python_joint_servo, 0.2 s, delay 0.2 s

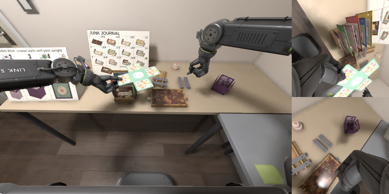R joints 120 41 -124 86 111 -76 126, 567 -215 193, 4 60 -80, 4 -80 -60, 0, tips 18 36 68, 15 37 103, 5 36 62, -8 33 56, -19 32 50. L joints 126 59 -138 117 -32 26 -60, 496 117 211, 31 -95 0, 1 0 100, 0, tips 13 -34 104, 20 -44 105, 6 -43 105, -9 -35 47, -18 -35 43. Torso joints 668. Base. Head 0 50. Camera 130 1 533, 64 0 -77, 0 -100 0
right.servo_j([2.097, 0.715, -2.173, 1.508, 1.946, -1.327, 2.204])
right.gripper.move(0.000)
right.move_thumb(0.018, 0.036, 0.068)
right.move_index(0.015, 0.037, 0.103)
right.move_middle(0.005, 0.036, 0.062)
right.move_ring(-0.008, 0.033, 0.056)
right.move_little(-0.019, 0.032, 0.050)
left.servo_j([2.203, 1.026, -2.409, 2.034, -0.567, 0.449, -1.041])
left.gripper.move(0.000)
left.move_thumb(0.013, -0.034, 0.104)
left.move_index(0.020, -0.044, 0.105)
left.move_middle(0.006, -0.043, 0.105)
left.move_ring(-0.009, -0.035, 0.047)
left.move_little(-0.018, -0.035, 0.043)
torso.move(0.668)
base.move(0.000, 0.000, 0.000)
head.move(0.002, 0.874)

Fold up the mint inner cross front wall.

right.servo_j([2.098, 0.716, -2.173, 1.509, 1.945, -1.327, 2.204])
right.move_thumb(0.018, 0.037, 0.068)
right.move_index(0.015, 0.038, 0.103)
right.move_ring(-0.009, 0.033, 0.056)
right.move_little(-0.018, 0.033, 0.051)
left.servo_j([2.205, 1.026, -2.410, 2.036, -0.568, 0.448, -1.039])
left.move_thumb(0.014, -0.047, 0.099)
left.move_index(0.018, -0.037, 0.103)
left.move_middle(0.004, -0.037, 0.102)
left.move_ring(-0.009, -0.035, 0.048)
left.move_little(-0.018, -0.035, 0.042)
base.move(0.037, 0.015, -0.251)
